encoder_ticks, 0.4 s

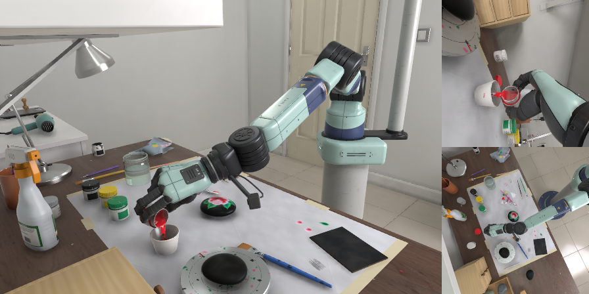R joints -69 74 -29 43 -58 24 55, 576 675 77, 71 -15 -69, 50 80 33, 39, tips 15 18 125, 24 73 125, 6 73 125, -10 43 56, -22 41 51. Camera 374 1235 408, 10 -94 -32, -99 -9 -4
1258,2893,1718,2535,1385,2325,2670,39,15,18,125,24,73,125,6,73,125,-10,43,56,-22,41,51

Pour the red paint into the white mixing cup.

1250,2904,1721,2528,1335,2315,2522,25,16,33,122,23,65,124,6,67,123,-10,43,56,-21,41,51
